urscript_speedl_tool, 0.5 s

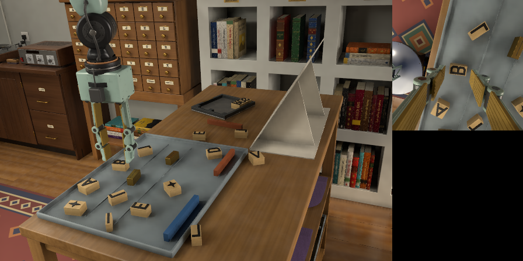R -249 470 935, 0 100 0, 96 0 -29, 58. Camera 533, -2 41 91, 100 6 0

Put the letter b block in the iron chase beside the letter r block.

speedl(in_tool([-0.001, -0.001, 0.034, -0.01, 0.00, -0.01]), a=5)
rq_move(201)
